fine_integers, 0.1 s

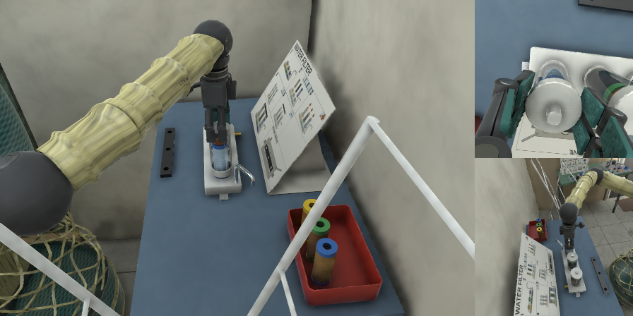R 734 63 182, 0 1 -100, -1 100 1, 56. Camera 870 -714 721, -9 77 -63, 100 9 -3
73364,6327,18222,86,-31410,-96,5610

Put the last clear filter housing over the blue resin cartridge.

73579,6253,18201,-7127,-30604,-100,4254
